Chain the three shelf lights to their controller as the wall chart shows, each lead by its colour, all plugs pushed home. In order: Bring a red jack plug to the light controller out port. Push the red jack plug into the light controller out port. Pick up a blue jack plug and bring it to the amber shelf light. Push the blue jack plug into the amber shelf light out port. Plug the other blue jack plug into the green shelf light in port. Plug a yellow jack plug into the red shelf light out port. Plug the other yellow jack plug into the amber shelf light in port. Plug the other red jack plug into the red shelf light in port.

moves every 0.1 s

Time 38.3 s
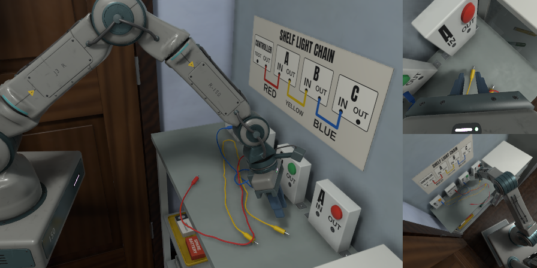C530 R552648409539591486465500406027e464536420

R501506494500506500500
R501503498
hold
hold
hold
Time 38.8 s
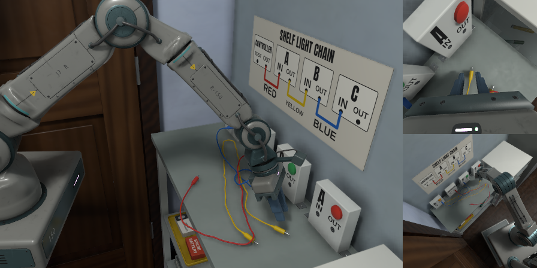C530 R553650407538591484460500408027e465538421

hold
R499505500500503500500
R498511500500507500500
R497518500500512500500
R498522500500515500500
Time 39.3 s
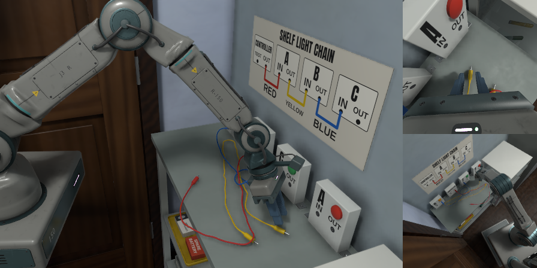C530 R552654407536591481452501412027e466541425

R498522500500513500500
R499518501500510500500
R499512500
R500508500500502500500
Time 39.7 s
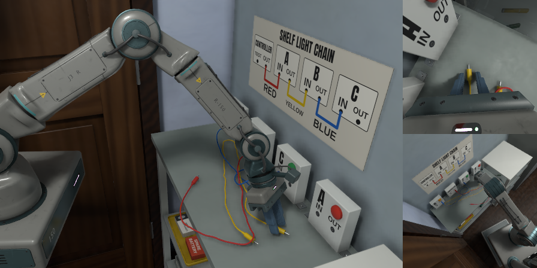C530 R552661407533591476440500420027e469547431

hold
hold
R500500500
R500500500500500500474
